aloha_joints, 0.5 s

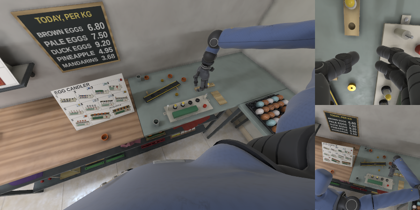R joints 98 64 -117 106 -71 -1 -54, 660 -488 97, -3 1 -100, -100 -8 3, 30, tips 0 -27 177, 15 25 178, -15 26 178. Torso joints 803. Base. Head -14 56. Camera 125 -27 786, 54 -13 -83, -25 -97 0
[1.706, 1.117, -2.043, 1.856, -1.236, -0.021, -0.937, 0.19, 0.000, -0.027, 0.177, 0.015, 0.025, 0.178, -0.015, 0.026, 0.178, 0.803, 0.000, 0.000, 0.000, -0.249, 0.980]

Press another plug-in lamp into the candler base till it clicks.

[1.676, 1.121, -2.052, 1.646, -1.188, 0.014, -1.139, 0.20, 0.000, -0.026, 0.177, 0.015, 0.025, 0.178, -0.015, 0.026, 0.178, 0.807, 0.000, 0.000, 0.000, -0.248, 0.980]
